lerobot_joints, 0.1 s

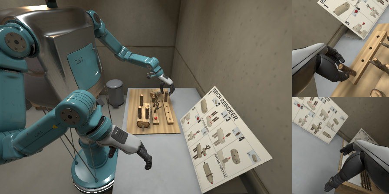R joints 15 37 3 119 35 -90 14, 452 -356 1056, 0 0 -100, 100 0 0, 96, tips 15 -12 123, 24 105 124, 6 106 125. L joints 24 35 -33 94 21 -58 30, 515 254 907, 4 0 -100, -100 8 -4, 31, tips 15 -24 125, 24 -70 126, 6 -70 126. Torso joints 433. Base. Camera 550 -574 1460, -17 79 -59, 97 22 1
{"right_j1.pos": 14.7, "right_j2.pos": 37.2, "right_j3.pos": 3.3, "right_j4.pos": 118.6, "right_j5.pos": 34.8, "right_j6.pos": -90.1, "right_j7.pos": 14.4, "right_grip.pos": 100, "right_thumb_x.pos": 15.1, "right_thumb_y.pos": -12.0, "right_thumb_z.pos": 123.1, "right_index_x.pos": 24.0, "right_index_y.pos": 105.4, "right_index_z.pos": 124.3, "right_middle_x.pos": 6.2, "right_middle_y.pos": 106.3, "right_middle_z.pos": 125.3, "left_j1.pos": 23.7, "left_j2.pos": 34.7, "left_j3.pos": -33.3, "left_j4.pos": 94.2, "left_j5.pos": 21.3, "left_j6.pos": -58.2, "left_j7.pos": 29.7, "left_grip.pos": 32, "left_thumb_x.pos": 15.1, "left_thumb_y.pos": -23.8, "left_thumb_z.pos": 124.8, "left_index_x.pos": 24.1, "left_index_y.pos": -69.8, "left_index_z.pos": 125.8, "left_middle_x.pos": 6.1, "left_middle_y.pos": -69.7, "left_middle_z.pos": 125.7, "t1.pos": 433.2, "forward.pos": 0.0, "left.pos": 0.0, "turn_left.pos": 0.0}

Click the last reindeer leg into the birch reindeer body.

{"right_j1.pos": 14.7, "right_j2.pos": 37.2, "right_j3.pos": 3.3, "right_j4.pos": 118.5, "right_j5.pos": 34.8, "right_j6.pos": -90.1, "right_j7.pos": 14.4, "right_grip.pos": 100, "right_thumb_x.pos": 15.1, "right_thumb_y.pos": -12.0, "right_thumb_z.pos": 123.1, "right_index_x.pos": 23.4, "right_index_y.pos": 105.5, "right_index_z.pos": 124.3, "right_middle_x.pos": 6.2, "right_middle_y.pos": 106.3, "right_middle_z.pos": 125.3, "left_j1.pos": 23.5, "left_j2.pos": 34.4, "left_j3.pos": -33.4, "left_j4.pos": 93.5, "left_j5.pos": 21.0, "left_j6.pos": -57.5, "left_j7.pos": 29.6, "left_grip.pos": 20, "left_thumb_x.pos": 15.1, "left_thumb_y.pos": -29.8, "left_thumb_z.pos": 124.8, "left_index_x.pos": 24.1, "left_index_y.pos": -65.8, "left_index_z.pos": 125.8, "left_middle_x.pos": 6.1, "left_middle_y.pos": -64.7, "left_middle_z.pos": 125.8, "t1.pos": 433.2, "forward.pos": 0.1, "left.pos": -0.1, "turn_left.pos": 0.0}
